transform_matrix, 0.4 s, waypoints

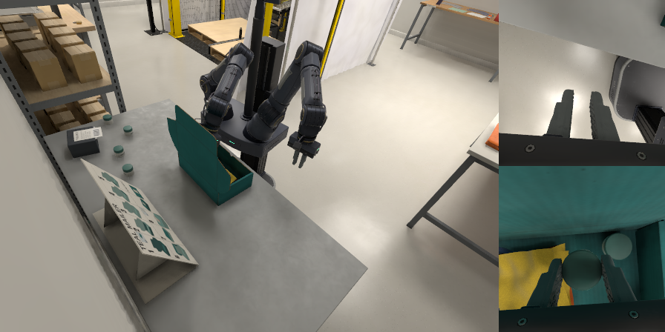R 479 134 119, 37 -7 -93, -18 -98 0, 41. L 295 493 181, 0 0 -100, 1 -100 0, 18. Base. Camera 1066 757 885, -61 -39 -69, -61 78 10
right matrix: 0.912 -0.176 0.370 0.479 -0.161 -0.984 -0.071 0.134 0.376 0.005 -0.926 0.119; gripper: 0.041
left matrix: 1.000 0.006 0.001 0.295 0.006 -1.000 0.000 0.493 0.001 0.000 -1.000 0.181; gripper: 0.018
base: 0.000 0.000 0.000

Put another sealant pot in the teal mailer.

right matrix: 0.912 -0.175 0.371 0.491 -0.161 -0.985 -0.070 0.132 0.377 0.004 -0.926 0.092; gripper: 0.039
left matrix: 1.000 0.006 0.001 0.295 0.006 -1.000 -0.001 0.494 0.001 0.001 -1.000 0.181
